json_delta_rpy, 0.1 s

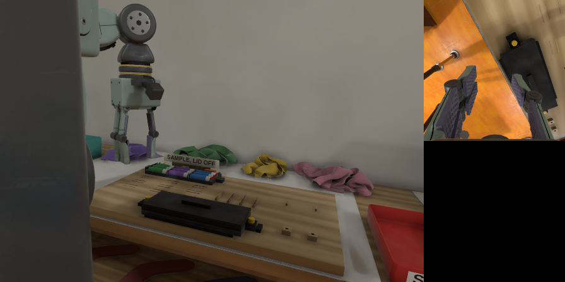R 585 80 168, -1 -2 -100, 84 -55 0, 52. Base. Camera 66 -214 316, 95 25 -20, 26 -96 5

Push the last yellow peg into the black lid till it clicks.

{"arm": {"position": {"x": -1.5, "y": -0.3, "z": 4.1}, "rotation": {"roll": 0.3, "pitch": -0.1, "yaw": 0.0}, "grip": 0.73}}
